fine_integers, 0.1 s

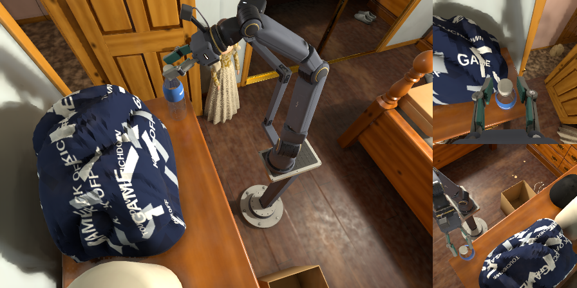R 499 -166 1508, 85 -19 -50, -22 -98 0, 47. Camera 541 316 1920, -17 -46 -87, -94 33 1
49876,-16648,150751,26092,-2923,15123,4750

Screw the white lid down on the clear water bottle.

49813,-16717,150844,26088,-2935,15123,3350
